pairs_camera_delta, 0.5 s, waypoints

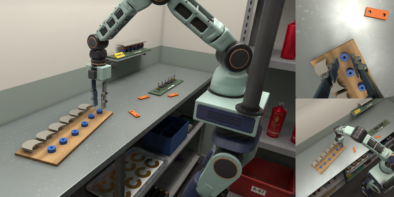R -224 20 1142, -5 92 38, 86 24 -45, 38. Base. Camera 531, 6 -92 -38

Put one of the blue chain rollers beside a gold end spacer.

position x=-3 y=+24 z=+11 rotation rx=+0.0 ry=-0.1 rz=+0.1 | base forward=+0 left=+0 turn_left=+0.0
